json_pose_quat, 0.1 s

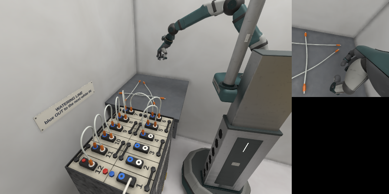R 284 564 1130, -32 -10 -94, 67 68 -30, 18, tips 17 23 106, 17 70 107, 7 44 74. Base. Camera -796 476 1479, 82 17 -54, 19 -98 -1
{"arm": {"position": [0.284, 0.564, 1.130], "rotation": [0.131, -0.387, -0.906, 0.112], "gripper": 0.018, "thumb": [0.017, 0.023, 0.106], "index": [0.017, 0.070, 0.107], "middle": [0.007, 0.044, 0.074]}, "base": [0.000, 0.000, 0.000]}

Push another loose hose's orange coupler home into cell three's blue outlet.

{"arm": {"position": [0.282, 0.564, 1.130], "rotation": [0.130, -0.387, -0.906, 0.112], "thumb": [0.016, 0.023, 0.107], "index": [0.017, 0.071, 0.107], "middle": [0.007, 0.044, 0.075]}, "base": [0.018, 0.000, -0.014]}
